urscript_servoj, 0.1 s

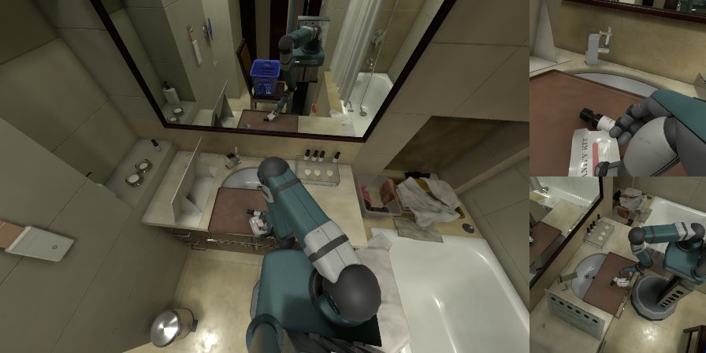R joints -36 80 128 -80 42, 348 252 831, 5 54 -84, 99 6 10, 34, tips 15 22 124, 21 71 125, 4 72 125. Torso joints 813. Base. Head 8 55. Camera 11 183 1755, 57 8 -82, 14 -99 0
servoj([-0.6306, 1.4005, 2.2349, -1.4043, 0.7338])
rq_move(165)
set_thumb([0.015, 0.022, 0.124])
set_index([0.021, 0.071, 0.125])
set_middle([0.004, 0.072, 0.125])
set_torso([0.813])
set_base([0.000, 0.000, 0.0000])
set_head([0.1403, 0.9587])

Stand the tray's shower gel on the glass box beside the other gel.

servoj([-0.6449, 1.4416, 2.1644, -1.3801, 0.6865])
rq_move(164)
set_base([0.000, 0.000, -0.0001])
set_head([0.1400, 0.9570])
